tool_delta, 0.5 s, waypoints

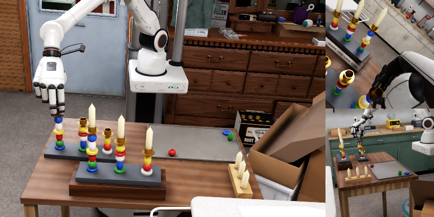R -341 677 1277, 1 100 -3, 17 -3 -99, 19, tips 20 47 176, 34 85 178, 9 90 179, -14 60 80, -31 60 72. Camera 874, 4 45 89, 100 -8 0

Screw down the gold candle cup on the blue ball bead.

R500501503501499524486t507527491i497486495m499483493r500502499l501500500
